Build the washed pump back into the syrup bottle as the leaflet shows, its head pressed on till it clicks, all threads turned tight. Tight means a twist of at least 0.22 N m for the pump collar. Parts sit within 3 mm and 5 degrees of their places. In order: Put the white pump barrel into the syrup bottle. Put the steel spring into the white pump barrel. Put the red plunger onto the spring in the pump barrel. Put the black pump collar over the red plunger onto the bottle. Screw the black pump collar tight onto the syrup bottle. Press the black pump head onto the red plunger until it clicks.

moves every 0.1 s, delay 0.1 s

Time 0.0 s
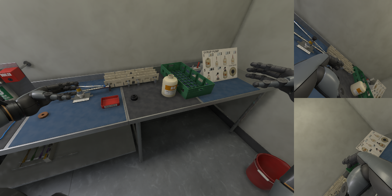C540 R592543332413509549548491587096t517487622i529606624m506607625r482607621e586615250 L427561331591511540542480411096t517513622i529394624m506393625r482393621e397600215 E516539

hold
R500498500 L500498500
R500494500e500494500 L500494500e500494500
R500489500e499489500 L500489500e501489500
R500484500e499483499 L500484500e501483499
R500480499e500480500 L500480499e500479500
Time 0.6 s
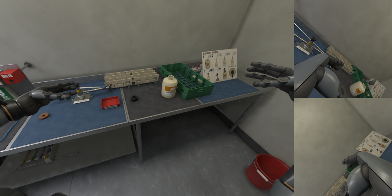C540 R592543332413509549548491587096t517487622i529606624m506607625r482607621e586615251 L427561331591511540542480411096t517513622i529394624m506393625r482393621e397601215 E516539

R500475499e503477501 L500475499e498477501
R500473500e504476502 L500473500e497477502
R500476500e502477501 L500476500e498478501
R500480500e500479500 L500480500e500479500
R500480500e499480500 L500480500e500480500
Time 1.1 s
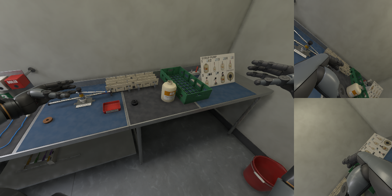C540 R592541332413509549548491587096t517487622i529606624m506607625r482607621e588615251 L427559331591511540542480411096t517513622i529394624m506393625r482393621e396600216 E516539

R500480500e499480500 L500480500e501480500
R500480500e500480500 L500480500e501480500
R500481500e500480499 L500481500e501480500
R500479500e500479500 L500479500e500479500
R500479500e500479500 L500479500e500479500
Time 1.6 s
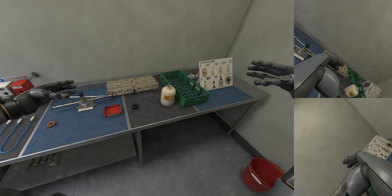C540 R592541332413509549548491587096t517487622i529606624m506607625r482607621e587615251 L427559331591511540542480411096t517513622i529394624m506393625r482393621e397600216 E516539

R500479500e500479500 L500479500e500479500
R500479500e500479500 L500479500e500479500
R500478500e500478500 L500478500e500479500
R500479500e500479500 L500479500e500479500
R500480500e499480500 L500480500e500479499
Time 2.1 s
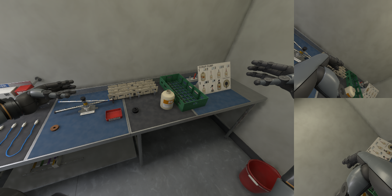C540 R592541333413509549548491587096t517487622i529606624m506607625r482607621e588615251 L427559331591511540542480411096t517513622i529394624m506393625r482393621e396600216 E516539

R500480499e499480500 L500480500e501480499
R500480499e499479499 L500480500e501480500
R500482500e498480498 L500482500e502480499
R500486500e497483498 L500486499e503483498
R500492500e498490499 L500492499e503490498
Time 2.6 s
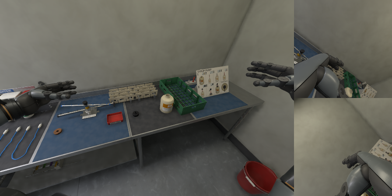C540 R592542332413509549548491587096t517487622i529606624m506607625r482607621e587615251 L427560331591511540542480411096t517513622i529394624m506393625r482393621e397601216 E516539

hold
hold
hold
hold
R500497498501500500500
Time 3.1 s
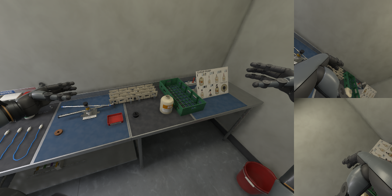C540 R592543332413509549548491587096t517487622i529606624m506607625r482607621e586615250 L427561331591511540542480411096t517513622i529394624m506393625r482393621e398600215 E516539

R499495496503499500500e501501497
R497493493505498501500e502502494
R496490491506498501500e503502492
R495488489508498501500e503503491
R494486486509497502500e504503490
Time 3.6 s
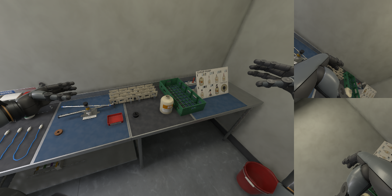C540 R591540329412504547546485587096t517487622i529606623m506607625r482607621e587615248 L427561331591511540542480411096t517513622i529394624m506393625r482393621e398600215 E516539

R493484483511496503500e504503488
R493482481512495504500e505503486
R493480478513495505500e505503484
R494478476513495507500e506503482
R496478474513495508500e506503480
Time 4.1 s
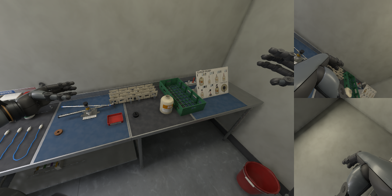C540 R587529319409489540541469586096t517487622i529606623m506607625r482607621e590617241 L427561331591511540542480411096t517513622i529394624m506393625r482393621e397600215 E516539

R498478473512494510500e506503479
R501478472512494513500e505502478
R505479473511494515500e505502476
R509480475509494518500e505501474
R514483479507494520500e505499473
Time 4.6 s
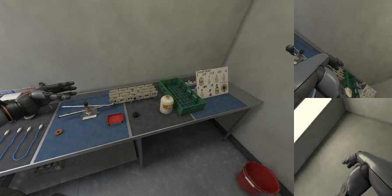C540 R588517304411462525541461582096t517487622i529606623m506607625r482607621e593618229 L427561331591511540541480411096t517513622i529394624m506393625r482393621e397600215 E516539

R519486483504494522500e505499472
R524492489500495524500e504498471
R528498496496495527500e504497470
R534506504492493530500e505495471
R542513511488490536500e505493472
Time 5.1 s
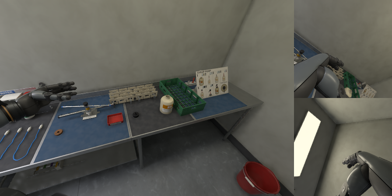C540 R601511298434427518546480587096t517487622i529606623m506607625r482607621e597617214 L427561331591511540541480411096t517513622i529394624m506393625r482393621e398600215 E516539

R552520516485486542500e506491475
R562527517484480550500e507490478
R569532515487476557500
R571536512490474561500
R566539510493475563500
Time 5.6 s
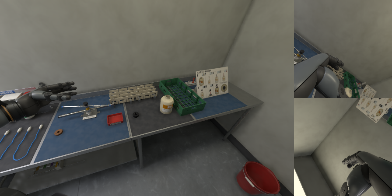C540 R635524307504405531505531595096t517487622i529606623m506607625r482607621e600612201 L427561331591511540542480411096t517513622i529394624m506393625r482393621e398600215 E516539

R558543508496477564500
R549546507497479564500 L500500500
R540548506498481564500
R531551504499483564500
R522553502498485564500
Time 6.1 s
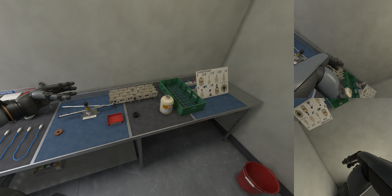C540 R664551312574461555441501581096t517487622i529606623m506607625r482607621e606605194 L427561331591511540542480411096t517513622i529394624m506393625r482393621e398600215 E516539

R517555498495488563500
R513557493491492560500e511477485
R508557487488495555500e511473484
R504553481486498551500e512469484
R499546477485500549500e512466485
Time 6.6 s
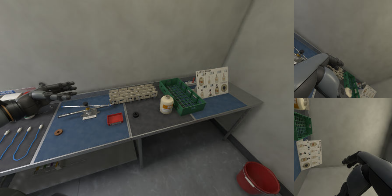C540 R671584309558550564457451576096t517487622i529606623m506607625r482607621e611594186 L427561331591511540541480411096t517513622i529394624m506393625r482393621e397600215 E516539

R494537475484501546500e511466488
R489526476485501542500e510467492
R486517478487502539500e509468494
R484510480488503537500e508470496
R483504482488503534500e507473499
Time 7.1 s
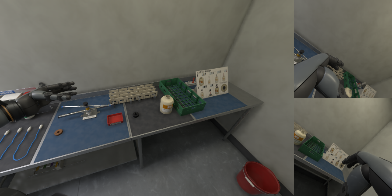C540 R664601296500590544499456590096t517487622i529606623m506607625r482607621e616577180 L427561331591511540542480411096t517513622i529394624m506393625r482393621e397600215 E516539

R482498485489503532500e506473500
R482494488490502529500e505475501
R483492490491502526500e505478503
R485491492492502523500e503482502
R487490494493501520500e503485503
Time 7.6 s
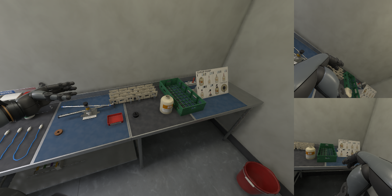C540 R653599288452584528521481596096t517487622i529606623m506607625r482607621e619563180 L427561331591511540542480411096t517513622i529394624m506393625r482393621e398600215 E516539

R488489496494501517500e503487504
R490490497494501515500e503488503
R492491498496500512500e503489504
R494493498497500509500
R496495499498500506500
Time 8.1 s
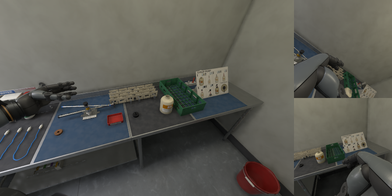C540 R647593286431570520526497597096t517487622i529606623m506607625r482607621e620556182 L427561331591511540542480411096t517513622i529394624m506393625r482393621e397600215 E516539

R498497499499500503500
R499499500499500501500
hold
hold
hold
R482499509500498500500e499507499 Le500501500
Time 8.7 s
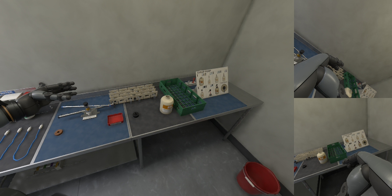C540 R646592285428567519526500597096t517487622i529606623m506607625r482607621e620555183 L427561331591511540542480411096t517513622i529394624m506393625r482393621e398600215 E516539

R464498519500495500500
R455497524500494500500
R455496524500494500500
R455496524501494500500e504491508
R455497524501494500500e504487510
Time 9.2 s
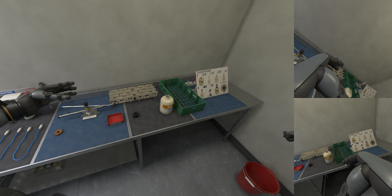C540 R629591294427567513518500598096t517487622i529606623m506607625r482607621e621556184 L427561331591511540542480411096t517513622i529394624m506393625r482393621e398600215 E516539

R457498522500495501500e505486513
R461498520500495501500
R475498513500497500500
hold
hold
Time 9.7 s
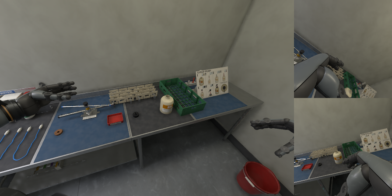C540 R608590304426567506509500600096t517487622i529606623m506607625r482607621e623550190 L427561331591511540542480411096t517513622i529394624m506393625r482393621e398600215 E516539

hold
hold
hold
B502500498
B507500493
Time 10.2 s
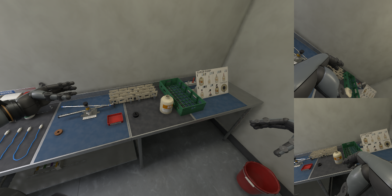C540 R608590304426567507509500600096t517487622i529606623m506607625r482607621e623550190 L427561331591511540542480411096t517513622i529394624m506393625r482393621e397600216 E516539

B515500485
B523499476
B531499468
L503501505 B538499462
R502502502 B545498457
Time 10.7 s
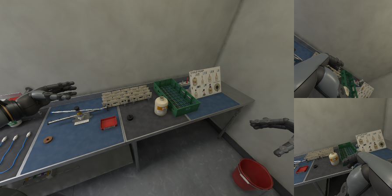C539 R608589304426567507509500600096t517487622i529606623m506607625r482607621e624550191 L427561331591511540542480411096t517513622i529394624m506393625r482393621e398600216 E516539

B551498450
L502500501 B556497444
B561497440
R502501501 B564496436
L502500502 B568496434
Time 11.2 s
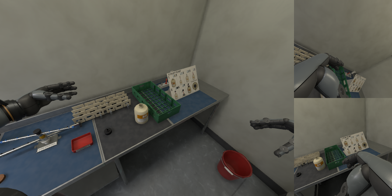C539 R608590304426567507509500600096t517487622i529606623m506607625r482607621e624550190 L428561331591511540541480411096t517513622i529394623m506393625r482393621e398600216 E516539

B570495432
B571495431
B572495431
B572495432
B570495432
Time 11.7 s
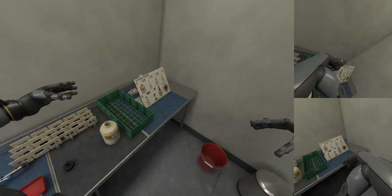C540 R608590304426567507509500600096t517487622i529606623m506607625r482607621e624550190 L428561331591511540541480411096t517513622i529394623m506393625r482393621e398600216 E516539

B568495434
B566496437
B561496443
B556497446
R500499498 B551497451
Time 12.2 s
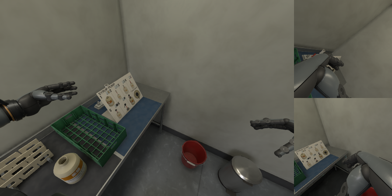C540 R608590304426567507509500600096t517487622i529606623m506607625r482607621e623550189 L428561331591511540541480411096t517513622i529394623m506393625r482393621e397600215 E516539

B545498457
L499499497 B537498464
R499499499 B530498471
B523499478
B515499487
